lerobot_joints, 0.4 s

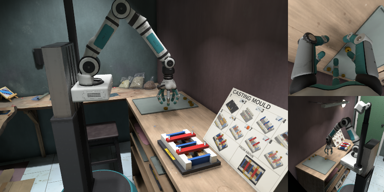R joints -5 28 117 -1 36 -75, 525 38 97, 0 -1 -100, 16 99 -1, 71, tips 0 -43 147, 41 -13 147, 26 35 147, -26 35 147, -41 -13 147. Torso joints 713. Base. Camera 295 -1234 584, 6 94 -33, 100 -7 -3
{"j1.pos": -4.8, "j2.pos": 27.6, "j3.pos": 116.8, "j4.pos": -0.8, "j5.pos": 35.6, "j6.pos": -75.0, "grip.pos": 45, "thumb_x.pos": 0.0, "thumb_y.pos": -42.7, "thumb_z.pos": 146.8, "index_x.pos": 40.8, "index_y.pos": -12.9, "index_z.pos": 146.9, "middle_x.pos": 25.7, "middle_y.pos": 35.4, "middle_z.pos": 147.0, "ring_x.pos": -25.8, "ring_y.pos": 35.1, "ring_z.pos": 147.1, "little_x.pos": -41.1, "little_y.pos": -13.1, "little_z.pos": 147.1, "t1.pos": 713.3, "forward.pos": 0.0, "left.pos": 0.0, "turn_left.pos": 0.0}

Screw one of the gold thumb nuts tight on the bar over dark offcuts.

{"j1.pos": -13.6, "j2.pos": 34.4, "j3.pos": 114.7, "j4.pos": -0.2, "j5.pos": 30.5, "j6.pos": -88.3, "grip.pos": 29, "thumb_x.pos": 0.0, "thumb_y.pos": -30.4, "thumb_z.pos": 146.8, "index_x.pos": 28.4, "index_y.pos": -8.8, "index_z.pos": 146.9, "middle_x.pos": 17.7, "middle_y.pos": 25.1, "middle_z.pos": 147.1, "ring_x.pos": -18.6, "ring_y.pos": 25.8, "ring_z.pos": 147.2, "little_x.pos": -29.2, "little_y.pos": -9.5, "little_z.pos": 147.1, "t1.pos": 713.3, "forward.pos": 0.1, "left.pos": 0.0, "turn_left.pos": 0.0}
